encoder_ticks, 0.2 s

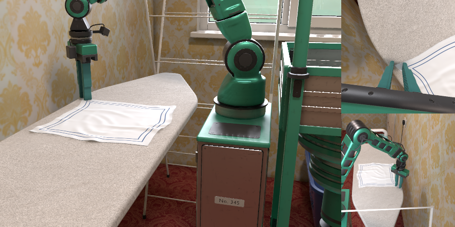R joints -12 20 15 115 8 45 -29, 729 138 853, 0 0 -100, -75 66 0, 25. Camera 172 1146 1171, 25 -91 -32, -96 -26 0
1913,2273,2217,3352,2135,2564,1723,25

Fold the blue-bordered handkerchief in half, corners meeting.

1912,2275,2217,3354,2136,2561,1723,13
